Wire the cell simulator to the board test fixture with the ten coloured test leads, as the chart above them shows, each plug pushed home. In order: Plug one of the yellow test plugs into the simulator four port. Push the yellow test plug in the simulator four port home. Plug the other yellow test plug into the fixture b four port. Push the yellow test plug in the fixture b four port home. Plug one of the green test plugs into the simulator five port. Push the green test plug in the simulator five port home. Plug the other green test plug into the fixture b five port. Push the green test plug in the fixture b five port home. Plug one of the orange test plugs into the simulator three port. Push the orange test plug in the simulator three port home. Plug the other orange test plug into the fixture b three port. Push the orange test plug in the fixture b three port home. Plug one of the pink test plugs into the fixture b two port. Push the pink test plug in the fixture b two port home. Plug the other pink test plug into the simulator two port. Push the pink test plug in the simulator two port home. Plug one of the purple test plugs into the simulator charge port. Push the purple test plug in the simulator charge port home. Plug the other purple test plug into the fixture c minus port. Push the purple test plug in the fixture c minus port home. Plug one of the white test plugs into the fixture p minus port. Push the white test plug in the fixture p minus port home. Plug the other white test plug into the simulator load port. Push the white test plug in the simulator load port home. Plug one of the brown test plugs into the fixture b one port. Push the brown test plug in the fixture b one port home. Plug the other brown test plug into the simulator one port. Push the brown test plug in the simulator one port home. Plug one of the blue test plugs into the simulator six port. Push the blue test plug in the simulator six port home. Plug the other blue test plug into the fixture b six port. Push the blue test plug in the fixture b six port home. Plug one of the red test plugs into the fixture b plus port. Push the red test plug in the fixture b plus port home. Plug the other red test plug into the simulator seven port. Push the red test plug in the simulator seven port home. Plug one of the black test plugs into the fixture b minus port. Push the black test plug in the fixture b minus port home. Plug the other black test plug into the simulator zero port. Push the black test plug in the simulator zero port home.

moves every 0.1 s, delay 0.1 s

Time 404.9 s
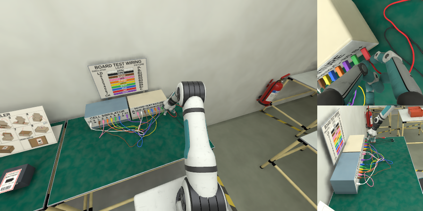C543 R515699454479586545525550417039t500528600i511498642m516522609r484522608l491497642e532578349

Ri506498500
Ri506498500l494498500
Ri504498502l495498502
Ri501498503l497499503
Ri498499502l501500502
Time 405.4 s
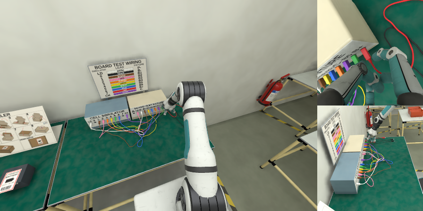C543 R515699454479586546525550417039t500528600i519495644m516522609r484522608l482494644e532578349

Ri498500502l502500501
Ri499500501l503501501
Rl500500502
Ri500499501l499500502
hold
Rl497499501
R501496496l496498501
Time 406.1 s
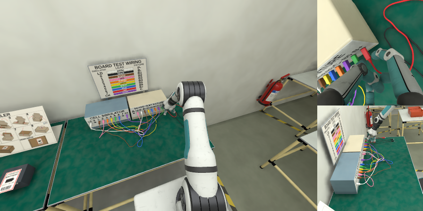C543 R515699454479586546525550417039t500528600i518494647m516522609r484522608l484495646e532578349

R503491492l494498501
R506482485l497499501
R507476480l501500500
R506477483l503501499
R503485489
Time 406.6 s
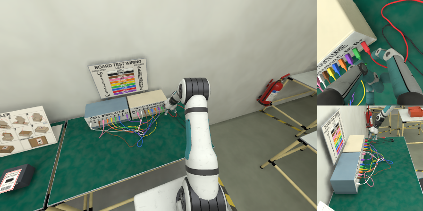C543 R518691448479586546525550417039t500528600i518494647m516522609r484522608l480493647e533568343

R501493495
hold
hold
B500499500
B500490500
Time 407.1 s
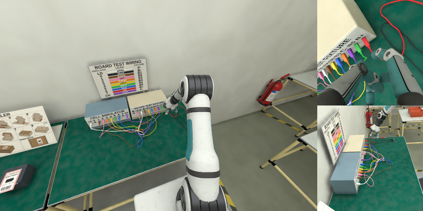C543 R518689446479586546526550417039t500528600i518494647m516522609r484522608l482494646e533566341

B500475499
R504499500 B500461499
B501453498
B501454498
B500464499
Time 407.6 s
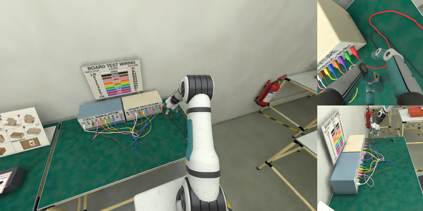C543 R519688446479586546525550417039t500528600i517494647m516522609r484522608l482494646e534567342

B500481499
hold
hold
hold
hold
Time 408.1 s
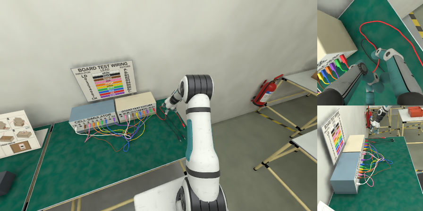C543 R518688446479586546526550417039t500528600i517494647m516522609r484522608l482494646e533566342

hold
hold
hold
hold
hold
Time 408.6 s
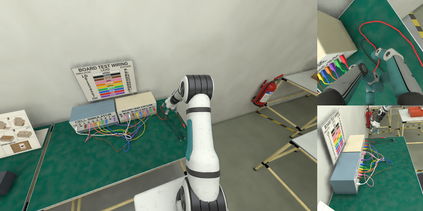C543 R518689446479586546525550417039t500528600i517494647m516522609r484522608l482494646e533566341

R501499499500499500500
R500500499500496498500
R499501500500490496500
R498504500500478492500
R498507500501467489500
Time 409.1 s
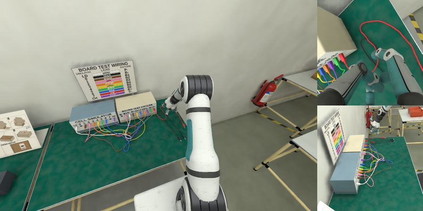C543 R518689446477587543537548421039t500528600i517494647m516522609r484522608l482494646e533568343

R500509499501458486500
R502510497501452485500
R506510495500450485500
R509510494500450486500
R512509493500450488500
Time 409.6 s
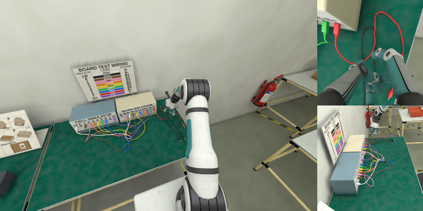C543 R519695445474594522593530481039t500528600i517494647m516522609r484522608l482494646e535577349

R515509492499451489500
R518507491497451490500
R520506490496451492500
R523505489495452494500
R525504488494453494500
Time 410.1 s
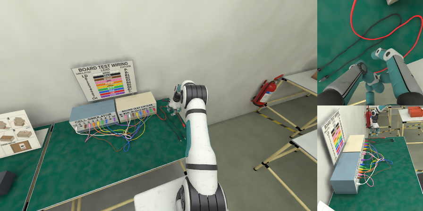C543 R528700439482598497574515565039t500528600i517494647m516522609r484522608l482494646e537587354

R527502488493453495500
R528501488491454497500
R529499488489457499500
R528499488488460499500
R523503489490469500500
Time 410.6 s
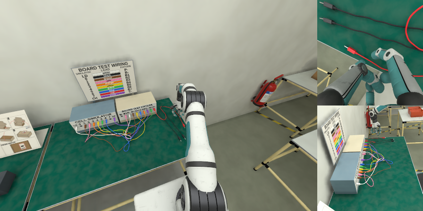C543 R544701433501596473502527596039t500528600i517494647m516522609r484522608l482494646e539598357

R517509489493479500500
R510514490496489500500
R504517492498496500500
R502513495
R501507496
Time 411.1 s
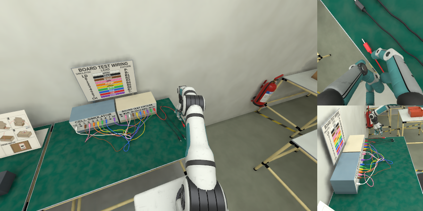C543 R551707428509593465475536590039t500528600i517494647m516522609r484522608l482494646e540604359

R500502498
hold
hold
hold
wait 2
R500499498
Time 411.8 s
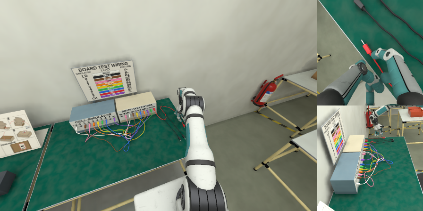C543 R551709428509593465475536590039t500528600i517494647m516522609r484522608l482494646e540604359

hold
hold
hold
R500500497
R501503495
R502508492
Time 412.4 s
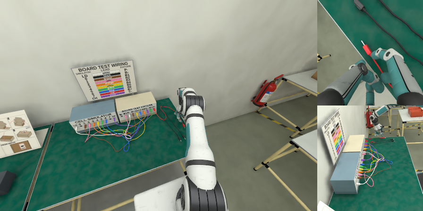C543 R551709427509593465475536590039t500528600i517494647m516522609r484522608l482494646e540603358

R503513490
R502515492
R501514495
R500510498
R500504499
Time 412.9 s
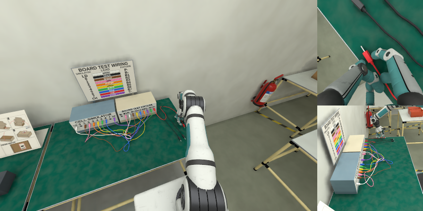C543 R552716424509593465476536590039t500528600i517494647m516522609r484522608l482494646e540604359

R500501499
hold
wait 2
Ri491503497l508503498
Ri487504493l513504493
Ri488504493l513504493
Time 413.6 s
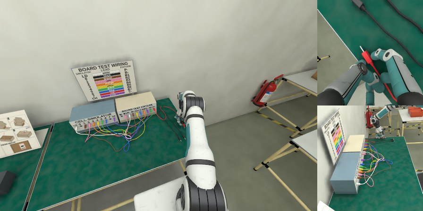C543 R552717424509593465476536590039t500528600i512496645m516522609r484522608l487496645e540605359

Ri488504492l512504492
Ri488503492l513503492
Rl513501492
Ri488501493
hold
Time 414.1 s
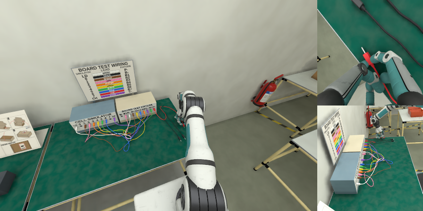C543 R552717424509593465475536590039t500528600i511499643m516522609r484522608l488498643e540605359

hold
R500496499
R500490499
R499476498
R497462498501498500500
R488456496503493501500
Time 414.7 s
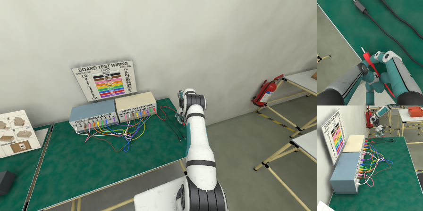C543 R552708424510594466474535590039t500528600i511499643m516522609r484522608l488498643e540597357

R477458494504486501500
R462469491504476502500
R448482488504468503500
R439492486504463503500
R435497485504460504500
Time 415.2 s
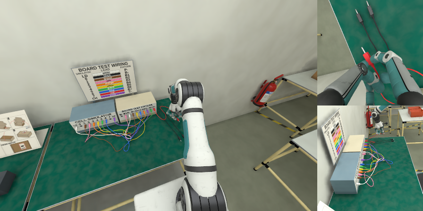C543 R529694419518596481433526570039t500528600i511499643m516522609r484522608l488498643e526576348

R434499484503458504500
R435499484502458504500
R435499484501458504500
R435498485500458503500
R436498485500459501500
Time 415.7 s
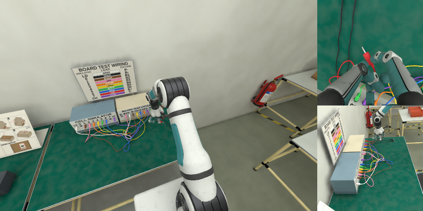C543 R493694412520598500402520500039t500528600i511499643m516522609r484522608l488498643e509568338

R437499484500459501500
R437499484500458501500
R438499485500458500500
R438499485501458499500
R438500485503458498500
